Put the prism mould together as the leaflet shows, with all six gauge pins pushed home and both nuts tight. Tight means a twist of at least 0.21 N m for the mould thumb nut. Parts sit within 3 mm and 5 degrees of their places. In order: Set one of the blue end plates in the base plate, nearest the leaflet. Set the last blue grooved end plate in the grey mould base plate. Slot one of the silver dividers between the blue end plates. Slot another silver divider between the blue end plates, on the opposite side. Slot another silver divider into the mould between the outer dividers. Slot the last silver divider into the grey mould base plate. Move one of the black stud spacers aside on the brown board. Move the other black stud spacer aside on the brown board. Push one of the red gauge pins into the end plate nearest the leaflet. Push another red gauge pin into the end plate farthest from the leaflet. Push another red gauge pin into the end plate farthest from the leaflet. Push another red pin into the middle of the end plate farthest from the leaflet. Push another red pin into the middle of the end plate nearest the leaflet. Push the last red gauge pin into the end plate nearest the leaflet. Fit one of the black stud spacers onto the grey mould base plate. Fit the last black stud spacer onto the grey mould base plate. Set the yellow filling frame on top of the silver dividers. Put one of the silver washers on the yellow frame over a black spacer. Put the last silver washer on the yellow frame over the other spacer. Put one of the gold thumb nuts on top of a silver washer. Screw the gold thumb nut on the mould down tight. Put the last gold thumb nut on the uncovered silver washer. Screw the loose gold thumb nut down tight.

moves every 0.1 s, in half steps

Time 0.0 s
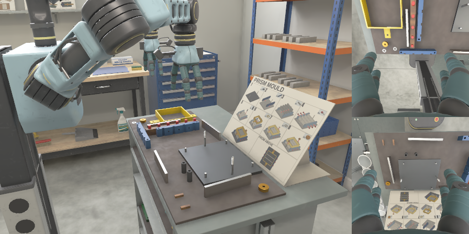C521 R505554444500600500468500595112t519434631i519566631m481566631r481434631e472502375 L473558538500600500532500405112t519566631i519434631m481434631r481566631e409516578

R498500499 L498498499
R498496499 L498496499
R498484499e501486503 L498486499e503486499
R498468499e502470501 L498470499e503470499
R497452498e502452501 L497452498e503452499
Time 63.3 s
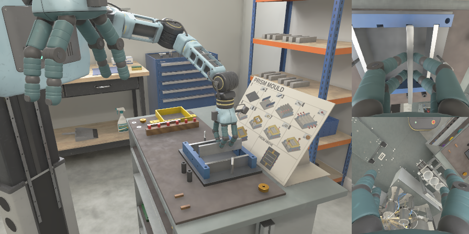C521 R467520340500600500546500589112t519434631i519566631m481566631r481434631e394470314 L540610464502600492531492405003t519509630i519490630m481490631r481510630e493518513

hold
L501502498
Li500535475
L500500500501500498500
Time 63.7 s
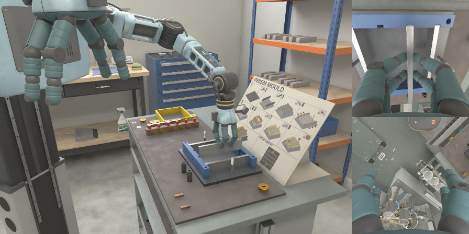C521 R467520340500600500546500589112t519434631i519566631m481566631r481434631e394470314 L540611464502600492531492405003t519509630i519490630m481490631r481510630e493518513

L498500499
hold
L499502497503500502500e495490511
L499502497505500503500
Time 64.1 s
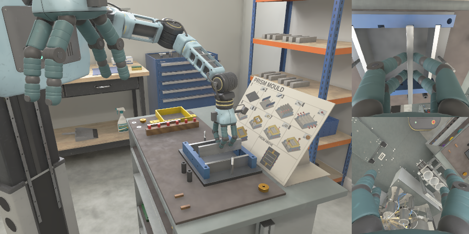C521 R467520340500600500546500589112t519434631i519566631m481566631r481434631e394470314 L539611465502600493531492405003t519509630i519490630m481490630r481510630e493518513

L500502496508500502500
L501504494510500504500
L501508494510500504500
L501510494510500504500
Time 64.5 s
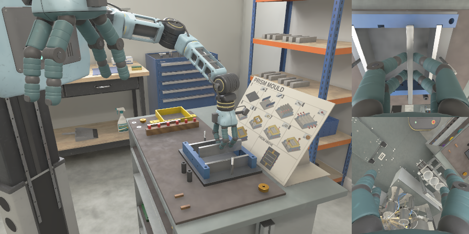C521 R467520340500600500546500589112t519434631i519566631m481566631r481434631e394470314 L539612464501600497531497405003t519509630i519490630m481490630r481510630e495518511

L501512494508500502500
L501514494506500501500t500478488
L501514494
L500514496
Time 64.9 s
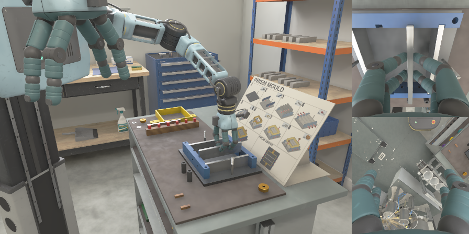C521 R467520340500600500546500589112t519434631i519566631m481566631r481434631e394470314 L540614464500600500531500405003t519509630i519490630m481490631r481510630e496519508

L502514497
L500514496
L500514496
L500514496
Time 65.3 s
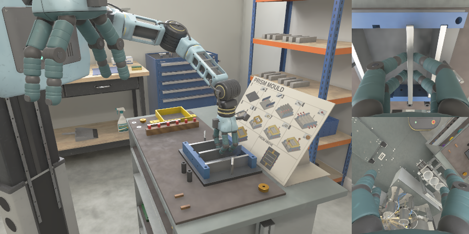C521 R467520340500600500546500589112t519434631i519566631m481566631r481434631e394470314 L540616464500600500531500405003t519509630i519490630m481490630r481510630e496520507

L501516498
L501516498
L499516497
L500514496
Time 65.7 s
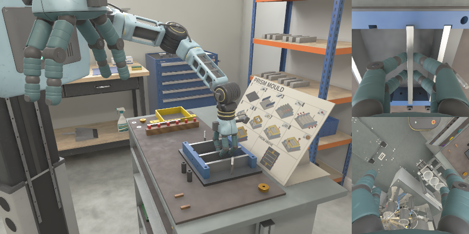C521 R467520340500600500546500589112t519434631i519566631m481566631r481434631e394470314 L540619464500600500531500405003t519509630i519490630m481490630r481510630e496522506

L500514496
L502512497
hold
hold
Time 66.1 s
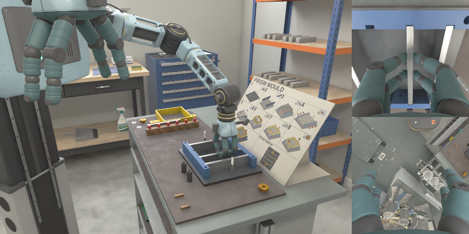C521 R467520340500600500546500589112t519434631i519566631m481566631r481434631e394470314 L540620464500600500531500405003t519509630i519490630m481490630r481510630e496522505

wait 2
L499504497t500484493i500527484m500527485r500475486
L499500497t500495498i500508496m500508496r500492496
L499494497t500501500i500499500m500499500r500501500
L499482497t500503500i500497500m500497500r500503500
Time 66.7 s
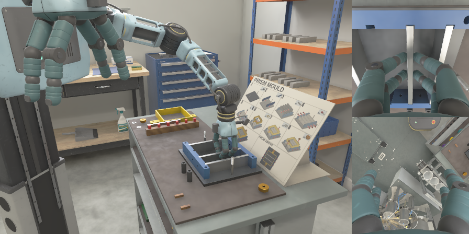C521 R467520340500600500546500589112t519434631i519566631m481566631r481434631e394470314 L540620464500600500531500405007t519511631i519488631m481488631r481512630e496522505

L498456499500498500500t500503500i500497500m500497500r500503500
L495434504500490500500
L479424527497466501500
L459430552494438501500t500501500i500499500m500498500
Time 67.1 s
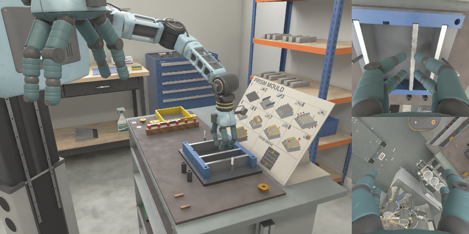C521 R466520340500600500546500589112t519434631i519566631m481566631r481434631e394470314 L538610466501600500539499408012t519514631i519486631m481486631r481514630e495518510

L438448577493412500500t500502500i500499500r500501500
L426470593490394501500i500499500
L419488601489386503500i500499500m500499500r500502500
L417496601488382504500
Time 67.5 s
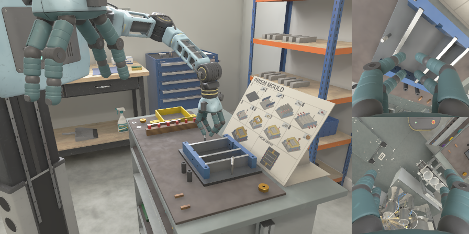C521 R467520340500600500546500589112t519434631i519566631m481566631r481434631e394470314 L528605479503600495577495437014t519515631i519485631m481485631r481515630e483512527

L417500601487382506500
L417502601488382509500
L417502601487382510500e380452565
L417502601485382512500e380454553
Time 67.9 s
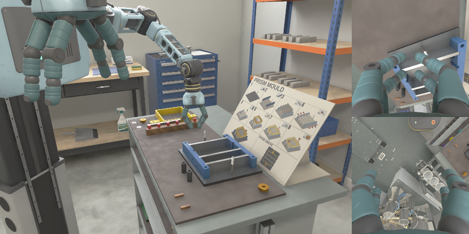C521 R466520340500600500546500589112t519434631i519566631m481566631r481434631e394470314 L513604497505599489600496505015t519516631i519484631m481484631r481516630e467506539

L417502601484382514500e377454544
L417502601484382514500e376458534
L417504601483384516500
L416504599482384517500
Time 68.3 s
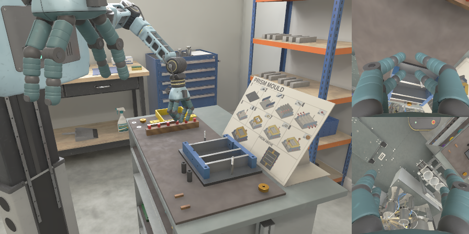C521 R466520340500600500546500589112t519434631i519566631m481566631r481434631e394470314 L500604514506598483577506564015t519516631i519484631m481484631r481516630e449500545

L416502599483384520500
L418502600483384520500e401478500
L418504600482386522500e403488497
L418508600481388523500e410500494
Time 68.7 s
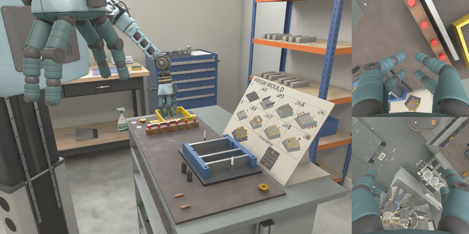C521 R466520340500600500546500589112t519434631i519566631m481566631r481434631e394470314 L487605530508597478522520596015t519516631i519484631m481484631r481516630e433494545

L423522594481394523500e430514495
L433536583484406523500e450532497
L453550558490432517500
L473554533494460510500
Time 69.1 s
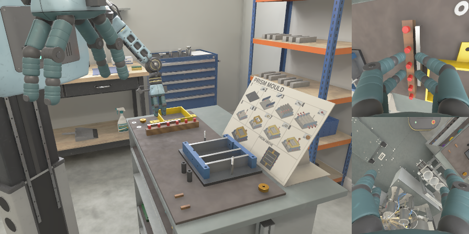C521 R466520340500600500546500589112t519434631i519566631m481566631r481434631e394470314 L476610543510596473472529592015t519516631i519484631m481484631r481516630e425496544

L488542512
hold
L499508497502498501500
hold
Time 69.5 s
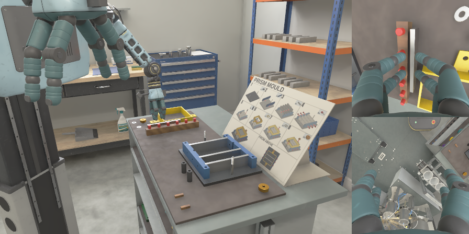C521 R467520340500600500546500589112t519434631i519566631m481566631r481434631e394470314 L475614545510596473467529590015t519516631i519484631m481484631r481516630e426499545

hold
hold
L500516496502500501500t500499500i500502500m500503500r500499500
L499532497t500495498i500508497m500508497r500493498
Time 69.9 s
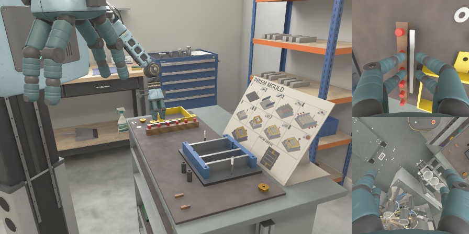C521 R466520340500600500546500589112t519434631i519566631m481566631r481434631e394470314 L475615544510596473467529590014t519515631i519485631m481486631r481516630e426500545

L499538497t500499500i500502500m500503500r500498500
L498532499t500501501i500498501m500498501r500500501
L498522499
L497516501r500502501
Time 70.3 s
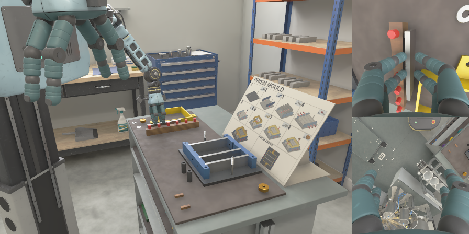C521 R467520340500600500546500589112t519434631i519566631m481566631r481434631e394470314 L475620545510596473467529590013t519515631i519485631m481485631r481514631e429503545

L499514502
L499514502
hold
hold
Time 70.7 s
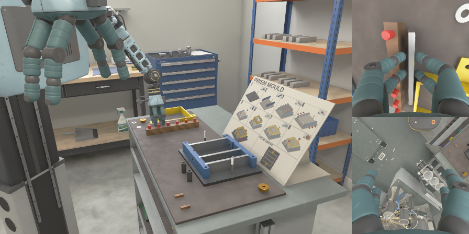C521 R467520340500600500546500589112t519434631i519566631m481566631r481434631e394470314 L474623546510596473467529590014t519515631i519485631m481485631r481515631e429505546

hold
hold
hold
hold
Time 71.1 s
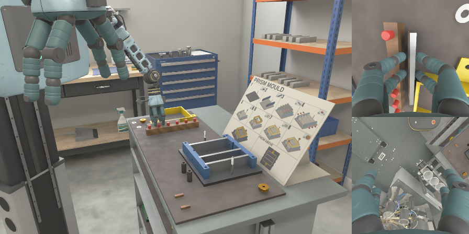C521 R466520340500600500546500589112t519434631i519566631m481566631r481434631e394470314 L474623546510596473467528590014t519515631i519485631m481485631r481515631e429505546

L500498496
hold
L500496496
hold
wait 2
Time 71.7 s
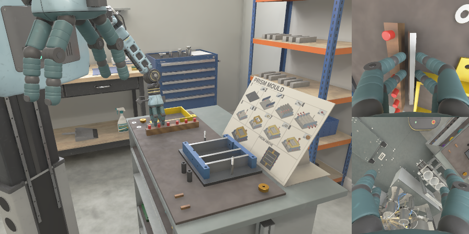C521 R466520340500600500546500589112t519434631i519566631m481566631r481434631e394470314 L474622546510596473467528590014t519515631i519485631m481485631r481515631e429505546

Lt500494500i500505500m500506500r500495500
hold
Lt500500499i500505500m500506500r500495500
Lm500501500r500494500
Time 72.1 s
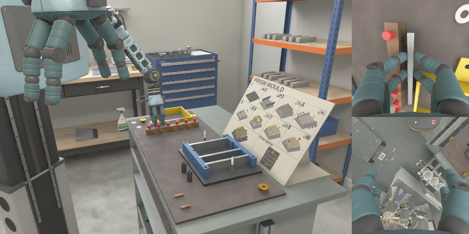C521 R466520340500600500546500589112t519434631i519566631m481566631r481434631e394470314 L474622546510596473467528590008t519512632i519488632m481488632r481512632e429505546

Lt500492497i500508496m500509496r500491496
Lt500482493i500522488m500523487r500477487
Lt500475487i500534477m500535476r500466476
Lt500475485i500536474m500537473r500464474
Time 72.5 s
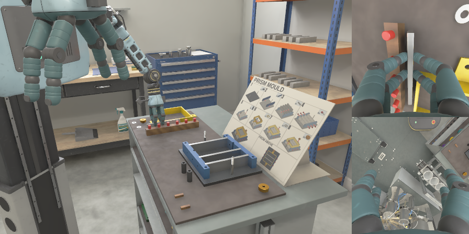C521 R467520340500600500546500589112t519434631i519566631m481566631r481434631e394470314 L474622546510596473467528590004t519510630i519490631m481490631r481510631e429505546

Lt500476486r500465475
Lr500466476
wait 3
L500492496
L500486496
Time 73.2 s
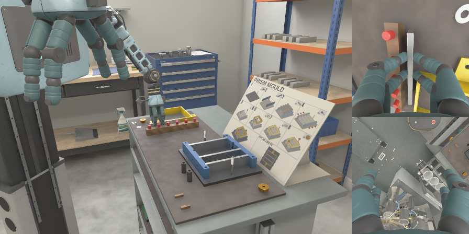C521 R467520340500600500546500589112t519434631i519566631m481566631r481434631e394470314 L474622546510596473467528590003t519509630i519490631m481490631r481510631e429505546

L502478497e476500497
L502466497
L502442497
L500410496
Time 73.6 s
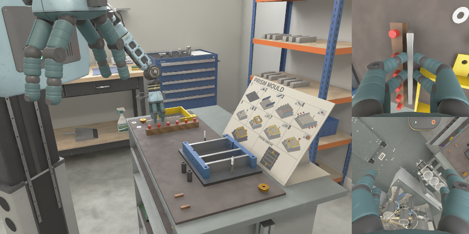C521 R467520340500600500546500589112t519434631i519566631m481566631r481434631e394470314 L474616546509596473467528590003t519509630i519490631m481490631r481510631e427502545

L500376496
L501352494503502499500e456406476
L511338486505512496500e462398467
L521340473504526493500e466406463
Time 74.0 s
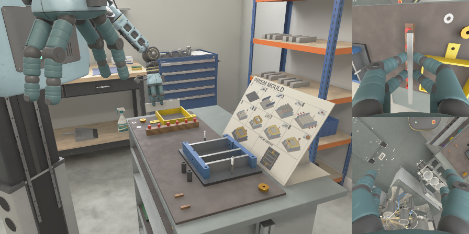C521 R466520340500600500546500589112t519434631i519566631m481566631r481434631e394470314 L474594545509596475470527591003t519509630i519490631m481490631r481510631e421486542

L537366455507548488500e471440471
L551400440509568485500
L562440430513582482500
L567470426514590481500
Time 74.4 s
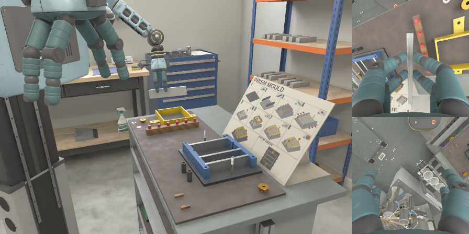C521 R466520340500600500546500589112t519434631i519566631m481566631r481434631e394470314 L482578537508597478506522597003t519509630i519490631m481490631r481510631e420475537

L569488423514592481500e536524518
L567496422513592482500e539530521
L567498422513592482500e546534521
L565498420512592484500e550534519
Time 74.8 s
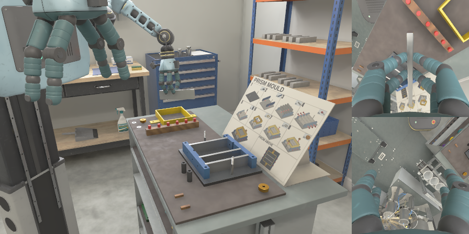C521 R467520340500600500546500589112t519434631i519566631m481566631r481434631e394470314 L493578525506598482555512583003t519509630i519490631m481490631r481510631e428478540

L565498420512592484500e556534516
L565498420513592487500e560534513
L567498422513592487500e564536511
L567498422512592488500e566538508
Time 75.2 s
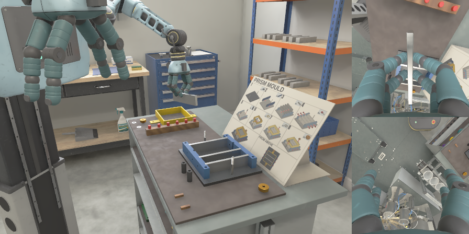C521 R467520340500600500546500589112t519434631i519566631m481566631r481434631e394470314 L503578514504599486589502545003t519509630i519490631m481490631r481510631e439483543

L567498422512592488500e566540503
L564498422511592490500e567542499
L565498420510592492500
L565498420510594492500
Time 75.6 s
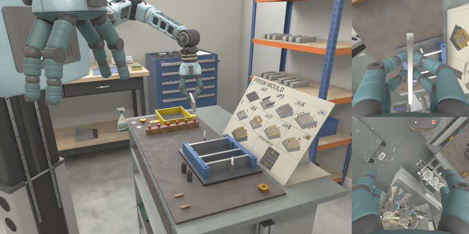C521 R467520340500600500546500589112t519434631i519566631m481566631r481434631e394470314 L514578503503600491600497496003t519509630i519490631m481490631r481510631e453491543

L565498420509594494500
L565500420509594494500
L567500422508592495500
L564500422508592498500
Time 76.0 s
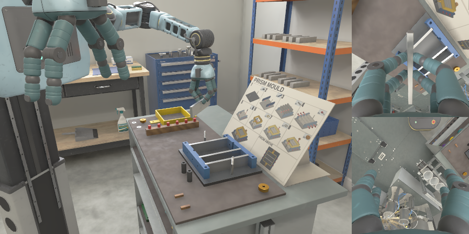C521 R467520340500600500546500589112t519434631i519566631m481566631r481434631e394470314 L524578491502600495584496447003t519509630i519490631m481490631r481510631e467501539

L564506422508592498500
L563520424507592500500t500476486r500467477
L560556429507586500500
L552592438504574500500
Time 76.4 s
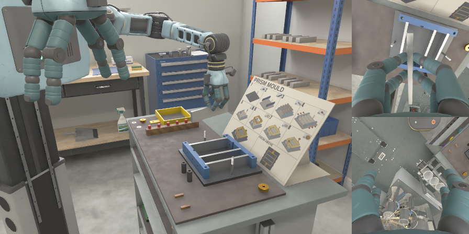C521 R467520340500600500546500589112t519434631i519566631m481566631r481434631e394470314 L534582480500600499549499413003t519509630i519490631m481490631r481510631e480511530

L537622455504552500500
L521632473503532499500e522540469
L507618488
L500590496
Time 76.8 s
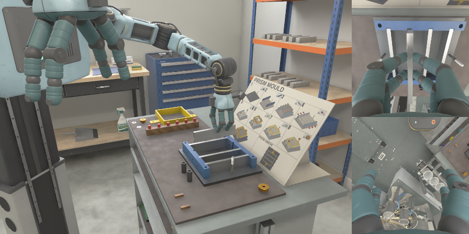C521 R467520340500600500546500589112t519434631i519566631m481566631r481434631e394470314 L538602476500600501531501405003t519509630i519490631m481490631r481510631e486521521

L498554499
hold
hold
hold
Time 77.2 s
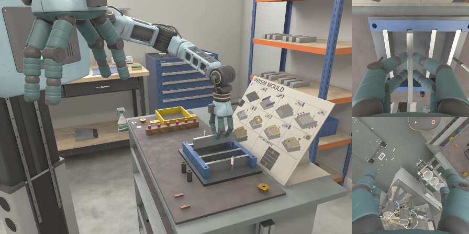C521 R467520340500600500546500589112t519434631i519566631m481566631r481434631e394470314 L538607476500600501531501405003t519509630i519490631m481490631r481510631e487523520

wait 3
L501500498499500502500
L501502498
hold
hold
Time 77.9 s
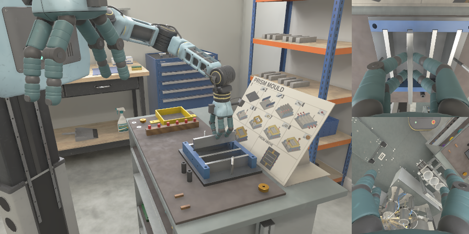C521 R467520340500600500546500589112t519434631i519566631m481566631r481434631e394470314 L538607476500600500531500405003t519509630i519490631m481490631r481510631e487523520

L500500496
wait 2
L500500496503500502500
L500504496510500506500
L503508495515500509500
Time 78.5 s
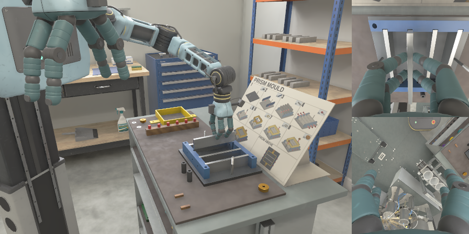C521 R467520340500600500546500589112t519434631i519566631m481566631r481434631e394470314 L538607476500600502531502405003t519509630i519490631m481490631r481510631e487523519

L504510493520500510500
L504510493518500509500
L501508494r500467478
L500506496
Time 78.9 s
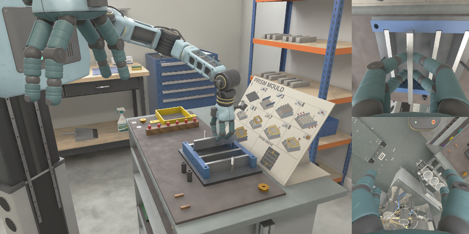C521 R467520340500600500546500589112t519434631i519566631m481566631r481434631e394470314 L538609476495599511531512406003t519509630i519490631m481490631r481510631e490526514

L500504496
L500504496
L499502494
L499502494499500502500
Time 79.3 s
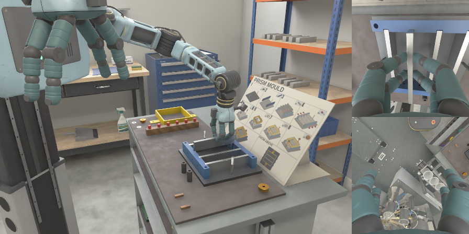C521 R466520340500600500546500589112t519434631i519566631m481566631r481434631e394470314 L538610476495599512531513406003t519509630i519490631m481490631r481510631e490526514

L500502493
L501504494498500503500
hold
hold
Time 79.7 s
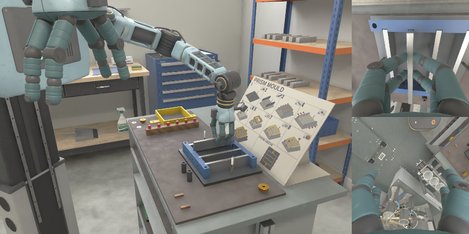C521 R467520340500600500546500589112t519434631i519566631m481566631r481434631e394470314 L538610475494599511531512406003t519509630i519490631m481490631r481510631e490526514

L501500494497500501500
L500500496496500500500
L499502497493500500500
L499506497491500499500
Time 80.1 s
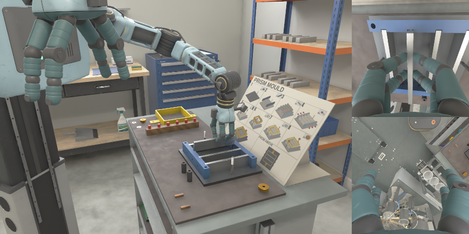C521 R467520340500600500546500589112t519434631i519566631m481566631r481434631e394470314 L538610475495599509531511405003t519509630i519490631m481490631r481510631e490526514

L500508500491500499500
L498510499492500498500
L498512499492500498500
L498514499
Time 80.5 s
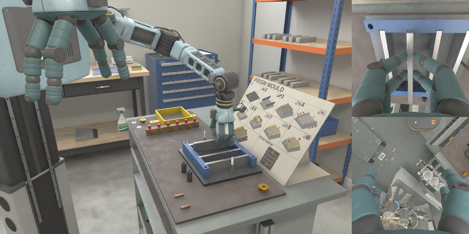C521 R467520340500600500546500589112t519434631i519566631m481566631r481434631e394470314 L538612476496600505530506405003t519509630i519490631m481490631r481510631e489526516

L500514500496498500500
L499516497
L499514497
L500514496
